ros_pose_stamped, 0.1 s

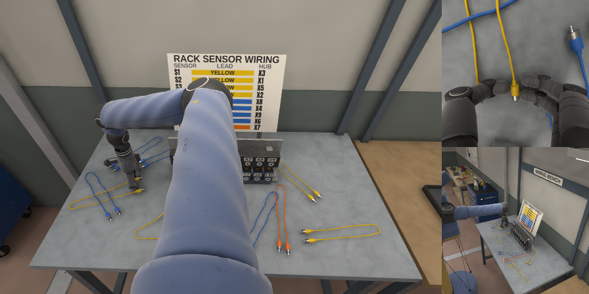R 826 103 0, 0 1 -100, 97 25 0, 16, tips 0 -20 155, 15 19 158, -15 19 158. Base. Camera 157 -264 853, 72 -1 -70, -2 -100 0
pose: {position: {x: 0.8263, y: 0.1033, z: 0.0001}, orientation: {x: -0.614, y: -0.790, z: -0.002, w: 0.002}}
gripper: {position: 0.0161}
thumb: {thumb_x: 0.0000, thumb_y: -0.0196, thumb_z: 0.1553}
index: {index_x: 0.0152, index_y: 0.0193, index_z: 0.1577}
middle: {middle_x: -0.0152, middle_y: 0.0187, middle_z: 0.1576}
base: {forward: 0.0000, left: 0.0000, turn_left: 0.000}

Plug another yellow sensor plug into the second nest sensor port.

pose: {position: {x: 0.8262, y: 0.1034, z: 0.0000}, orientation: {x: -0.614, y: -0.790, z: -0.002, w: 0.001}}
gripper: {position: 0.0006}
thumb: {thumb_x: 0.0000, thumb_y: -0.0116, thumb_z: 0.1523}
index: {index_x: 0.0152, index_y: 0.0116, index_z: 0.1549}
middle: {middle_x: -0.0152, middle_y: 0.0115, middle_z: 0.1548}
